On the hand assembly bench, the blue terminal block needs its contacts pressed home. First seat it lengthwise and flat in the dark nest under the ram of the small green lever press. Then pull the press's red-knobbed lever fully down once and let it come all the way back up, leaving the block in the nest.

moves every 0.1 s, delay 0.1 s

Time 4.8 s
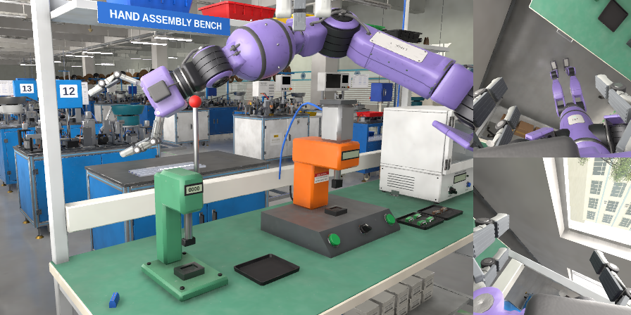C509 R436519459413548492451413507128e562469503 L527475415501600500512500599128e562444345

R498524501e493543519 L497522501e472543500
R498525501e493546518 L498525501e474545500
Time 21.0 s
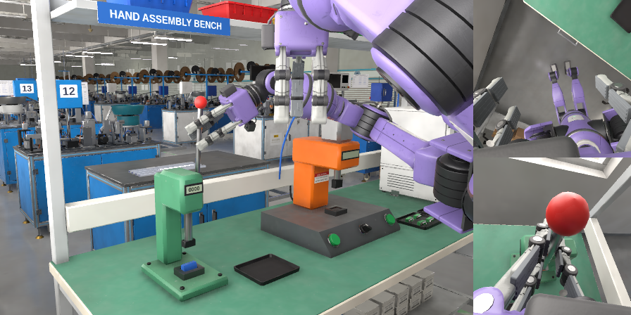C509 R479529511418552476463484591013e605524550 L528511415500600500512500599128e547489343

R512504485514494509500
R512505486514489508500
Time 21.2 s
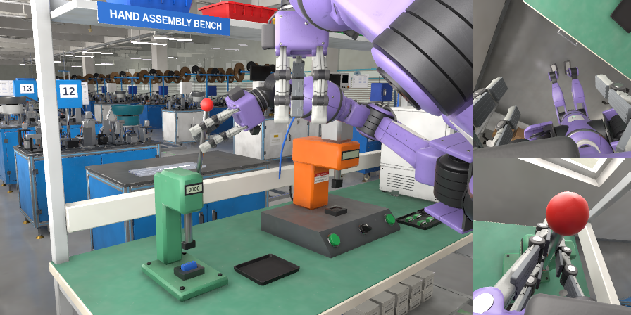C509 R482530507415548478462473588013e609524551 L527511415500600500512500599128e547489343

R511506486514488507500
R510507487514489506500
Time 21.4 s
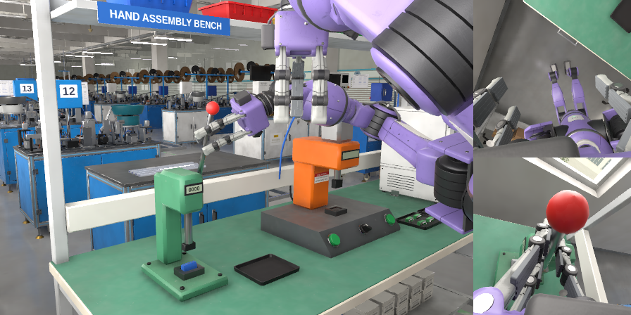C509 R484531504414545475456462581013e612523551 L527511415500600500512500599128e547489343

R510508487514489505500
R510508487514488505500
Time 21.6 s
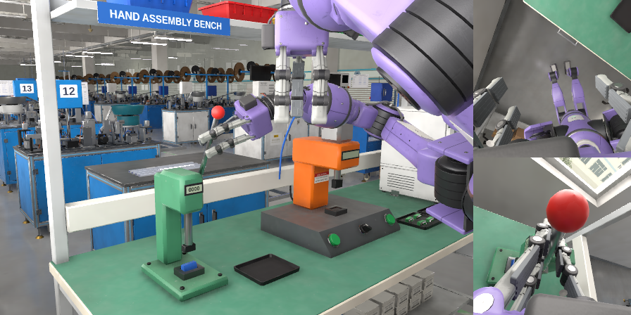C509 R486533501415544472452452574013e614523551 L527511415500600500512500599128e547489343

R509509488515489505500
R509510488515489504500
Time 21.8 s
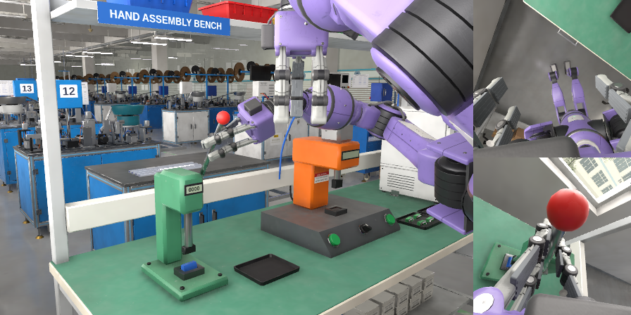C509 R488535499415544470448443564013e616523552 L527511415500600500512500599128e547489343

R509511489515489504500
R508512489515490504500
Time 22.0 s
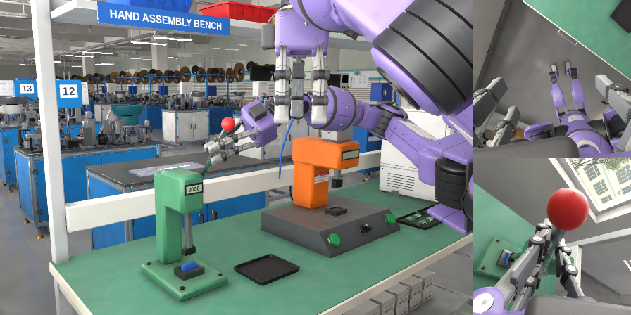C509 R490537496416544468445435553013e617523552 L527511415500600500512500599128e547489343

R508513489515490503500
R507513490515490502500
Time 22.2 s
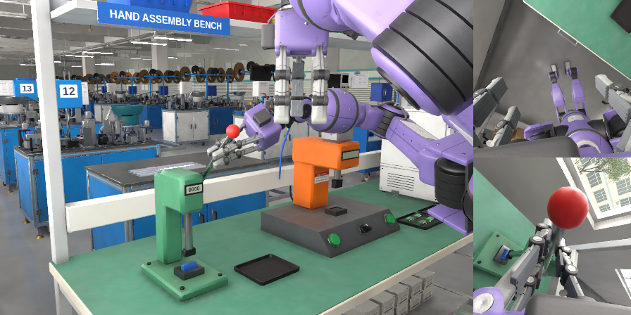C509 R492540494417546467444429542013e618523552 L527511415500600500512500599128e547489343

R507514490515490502500
R507515490516491502500
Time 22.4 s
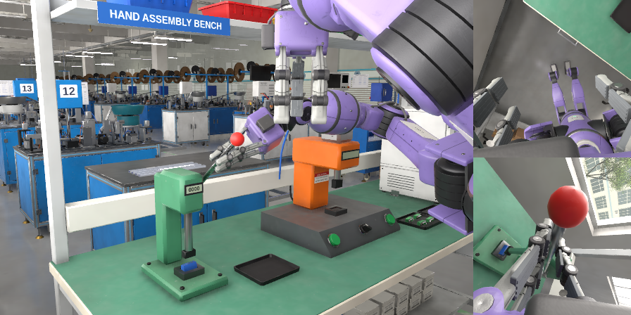C509 R494543492419548467442424530013e618523552 L527511415500600500512500599128e547489343

R506516491516491501500
R506516492516491501500
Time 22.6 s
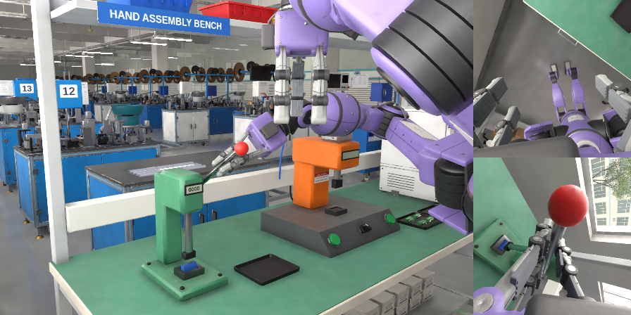C509 R495546490420551468442420516013e617523552 L527511415500600500512500599128e547489343

R505518492516492501500
R504518493517493500500
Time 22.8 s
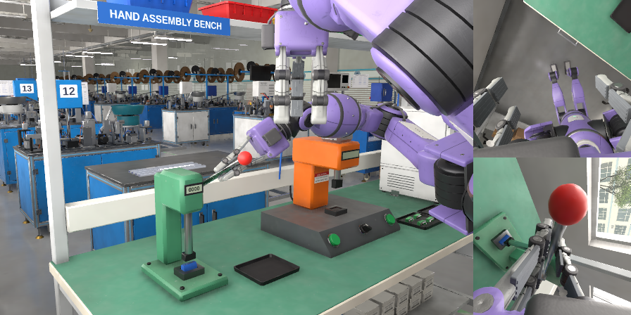C509 R496550489422554470442418503013e616524552 L527511415500600500512500599128e547489343

R504519494517493499500
R503519495516494500500
